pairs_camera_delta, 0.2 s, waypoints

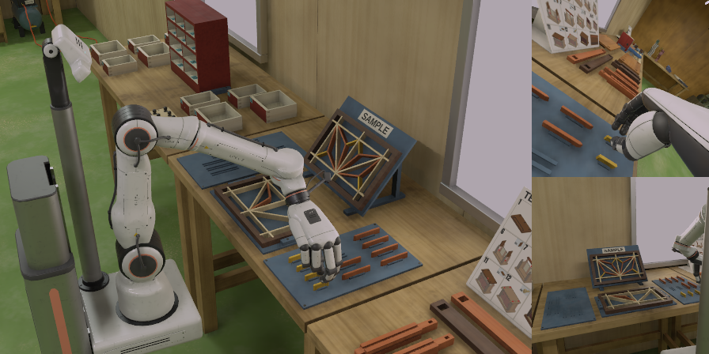R 152 248 1882, 7 90 43, 46 35 -82, 11, tips 21 50 177, 34 83 178, 9 83 178, -14 57 94, -30 56 85. Base. Camera 1233, -2 -86 -51

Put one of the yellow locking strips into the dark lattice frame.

position x=-1 y=+6 z=+5 rotation rx=+0.0 ry=+0.1 rz=+0.4 grip=-1 thumb thumb_x=+0 thumb_y=+0 thumb_z=+0 middle middle_x=+0 middle_y=+0 middle_z=+0 ring ring_x=+0 ring_y=+0 ring_z=-1 little little_x=+0 little_y=+0 little_z=+0
